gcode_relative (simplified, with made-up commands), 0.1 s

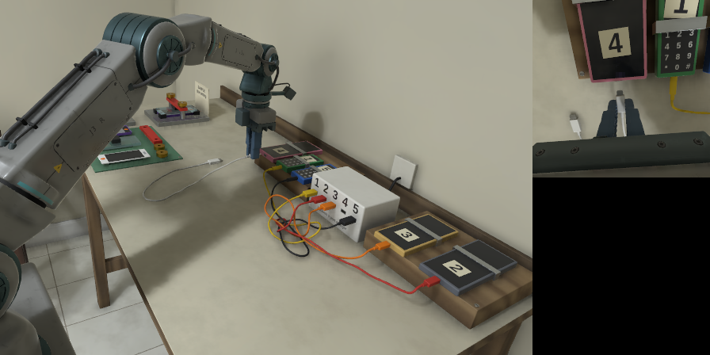R 678 258 880, 1 0 -100, -12 -99 0, 11. Base. Camera 92 -486 1278, 58 68 -44, 78 -62 8

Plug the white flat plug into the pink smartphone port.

G91 G1 X1.5 Y-0.2 Z-1.3 A0.0 B0.0 C0.0 S0.2
